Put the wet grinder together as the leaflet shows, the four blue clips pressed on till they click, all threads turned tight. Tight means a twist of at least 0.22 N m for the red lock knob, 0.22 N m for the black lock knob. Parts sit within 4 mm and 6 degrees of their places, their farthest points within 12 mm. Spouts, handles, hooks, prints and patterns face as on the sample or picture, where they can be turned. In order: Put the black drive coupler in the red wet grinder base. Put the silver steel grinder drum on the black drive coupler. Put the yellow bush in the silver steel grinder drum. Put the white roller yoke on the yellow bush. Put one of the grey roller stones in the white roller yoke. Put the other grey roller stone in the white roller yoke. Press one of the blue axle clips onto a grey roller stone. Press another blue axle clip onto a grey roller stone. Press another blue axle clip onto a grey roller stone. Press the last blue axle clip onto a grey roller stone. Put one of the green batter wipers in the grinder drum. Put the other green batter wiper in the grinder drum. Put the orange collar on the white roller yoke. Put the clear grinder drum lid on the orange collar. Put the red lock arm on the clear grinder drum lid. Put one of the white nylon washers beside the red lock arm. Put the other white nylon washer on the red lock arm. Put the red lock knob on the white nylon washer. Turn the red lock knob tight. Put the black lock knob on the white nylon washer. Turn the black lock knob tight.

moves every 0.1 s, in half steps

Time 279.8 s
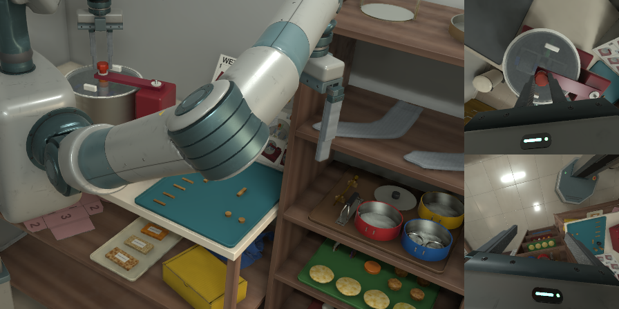C532 R538632474500600500441500581128e500587401 L414683655500600500599500511033e330627663

L497520499499630498500e497506499
L497520499499630498500
L497520499497630499500
L497520499497630499500
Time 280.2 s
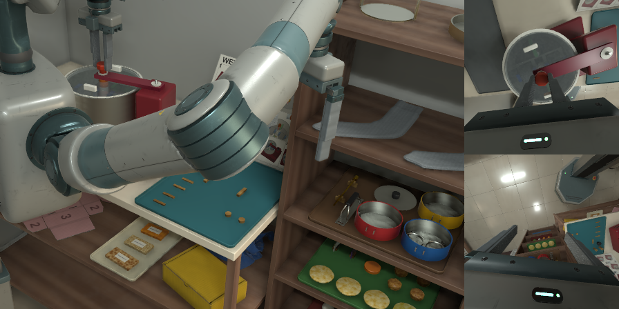C532 R538632474500600500441500581128e500587401 L414683655500600501581501441033e330628663

L497520499497630499500
L497520499499628498500e493508498
L499520498499626498500
L499520498497618499500
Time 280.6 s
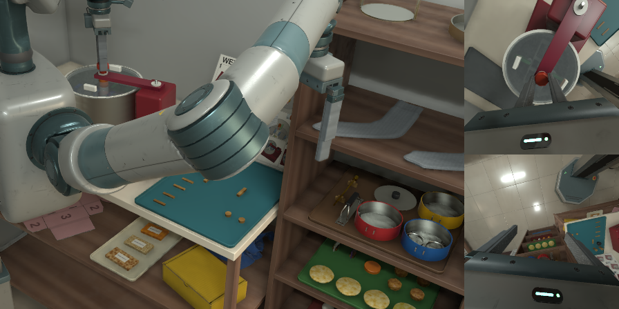C532 R538632474500600500441500581128e500587401 L414683655500600501521501402033e330628663

L499520496498608501500
L499520498498598501500
L499520496498594501500
L499520496498594501500
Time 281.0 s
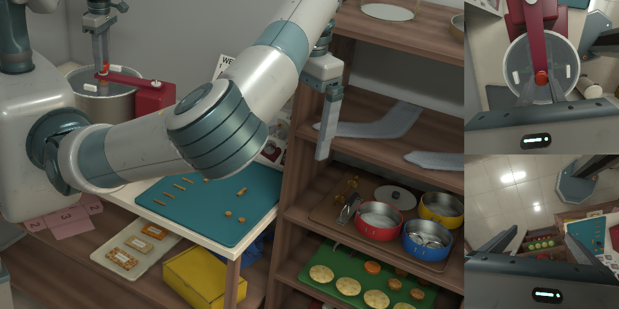C532 R537632474500600500441500581128e500587401 L414683655500600500470500405033e330629663

L499520496500594500500e500506500
L499520496500594500500e496504499
L499520496500588500500
L499518496498564501500
